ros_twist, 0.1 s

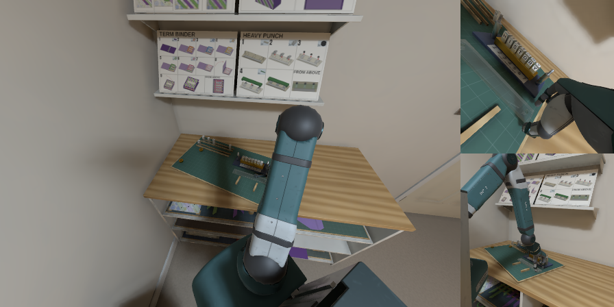R 375 -335 36, 1 -2 -100, 67 -74 2, 27, tips 16 18 125, 15 76 126, 7 44 67. Base. Head -30 43. Camera 12 132 770, 63 -36 -69, -50 -87 0

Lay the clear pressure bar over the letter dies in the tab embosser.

twist: {linear: {x: 0.093, y: 0.070, z: 0.017}, angular: {x: 0.13, y: -0.21, z: -0.07}}
gripper: {position: 0.027}
thumb: {thumb_x: 0.000, thumb_y: 0.000, thumb_z: 0.000}
index: {index_x: 0.000, index_y: 0.000, index_z: 0.000}
middle: {middle_x: -0.005, middle_y: 0.004, middle_z: 0.014}
cmd_vel: {linear: {x: 0.000, y: 0.000}, angular: {z: 0.00}}
head: {pan: 0.00, tilt: 0.00}
